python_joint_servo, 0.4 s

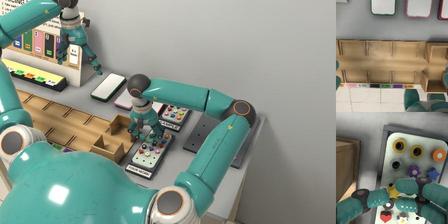R joints 132 42 -70 114 -78 97 -2, 396 6 39, 3 -5 -100, 25 -97 6, 6, tips 0 -12 129, 12 11 131, -12 11 131. L joints 159 88 -81 103 -55 115 -33, 426 265 246, 0 0 -100, 0 -100 0, 126, tips 0 75 145, 12 -74 147, -12 -74 147. Torso joints 256. Base. Camera -287 -416 928, 65 33 -69, 45 -89 0
right.servo_j([2.299, 0.733, -1.229, 1.992, -1.355, 1.695, -0.038])
right.gripper.move(0.006)
right.move_thumb(0.000, -0.012, 0.129)
right.move_index(0.012, 0.011, 0.131)
right.move_middle(-0.012, 0.011, 0.131)
left.servo_j([2.777, 1.528, -1.417, 1.805, -0.964, 2.008, -0.570])
left.gripper.move(0.126)
left.move_thumb(0.000, 0.075, 0.145)
left.move_index(0.012, -0.074, 0.147)
left.move_middle(-0.012, -0.074, 0.147)
torso.move(0.256)
base.move(0.000, 0.000, 0.000)

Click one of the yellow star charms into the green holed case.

right.servo_j([2.318, 0.696, -1.254, 1.964, -1.347, 1.728, -0.027])
right.gripper.move(0.000)
right.move_thumb(0.000, -0.010, 0.128)
right.move_index(0.012, 0.008, 0.129)
right.move_middle(-0.012, 0.008, 0.129)
left.servo_j([2.778, 1.529, -1.416, 1.803, -0.964, 2.010, -0.572])
